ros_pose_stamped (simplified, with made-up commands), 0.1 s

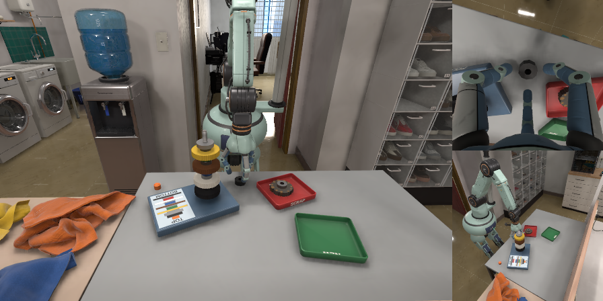R 373 -4 44, 1 0 -100, 27 96 0, 58, tips 0 -37 146, 32 19 147, -32 19 147. Base. Camera 1043 -61 480, -89 1 -46, 1 100 0
pose: {position: {x: 0.3732, y: -0.0045, z: 0.0444}, orientation: {x: 0.134, y: 0.991, z: 0.001, w: 0.003}}
gripper: {position: 0.0584}
thumb: {thumb_x: 0.0000, thumb_y: -0.0371, thumb_z: 0.1464}
index: {index_x: 0.0320, index_y: 0.0190, index_z: 0.1465}
middle: {middle_x: -0.0323, middle_y: 0.0187, middle_z: 0.1468}
base: {forward: 0.0000, left: 0.0000, turn_left: 0.000}

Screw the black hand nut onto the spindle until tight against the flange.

pose: {position: {x: 0.3741, y: -0.0037, z: 0.0254}, orientation: {x: 0.135, y: 0.991, z: 0.001, w: 0.002}}
gripper: {position: 0.0483}
thumb: {thumb_x: 0.0000, thumb_y: -0.0332, thumb_z: 0.1463}
index: {index_x: 0.0281, index_y: 0.0161, index_z: 0.1465}
middle: {middle_x: -0.0274, middle_y: 0.0158, middle_z: 0.1468}
base: {forward: -0.0001, left: -0.0001, turn_left: 0.000}
